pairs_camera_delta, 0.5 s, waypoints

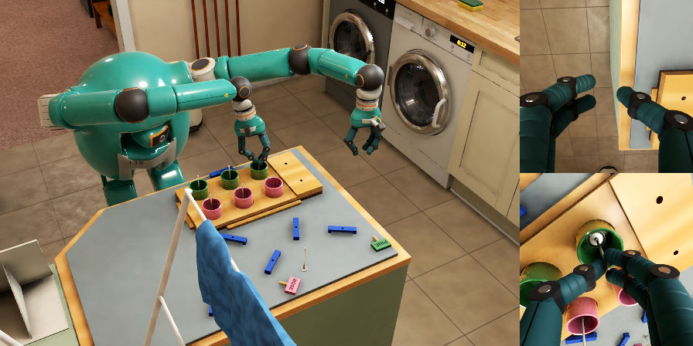R -5 -44 1697, 23 82 52, 97 -16 -17, 0, tips 0 -8 145, 12 6 147, -12 6 146. L 297 -70 1634, 2 79 61, -93 24 -29, 21, tips 0 19 145, 12 -19 147, -12 -18 146. Base. Camera 1120, -2 -78 -62

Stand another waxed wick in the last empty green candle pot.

R: position x=+0 y=+1 z=+1 grip=+7 thumb thumb_x=+0 thumb_y=-6 thumb_z=+0 index index_x=+0 index_y=+6 index_z=+0 middle middle_x=+0 middle_y=+6 middle_z=+0 | L: position x=+0 y=+0 z=+0 thumb thumb_x=+0 thumb_y=+0 thumb_z=+0 index index_x=+0 index_y=+0 index_z=+0 middle middle_x=+0 middle_y=+0 middle_z=+0 | base forward=+0 left=+0 turn_left=+0.0
